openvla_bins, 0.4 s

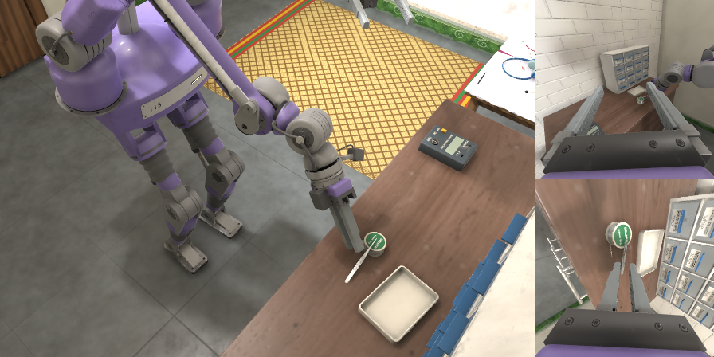R 165 125 871, 38 88 27, 45 8 -89, 15. L 239 -318 908, 15 81 -56, -99 13 -8, 80. Camera 1569, 0 -63 -78

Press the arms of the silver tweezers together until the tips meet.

131 141 132 128 128 128 48 128 128 128 128 128 128 255
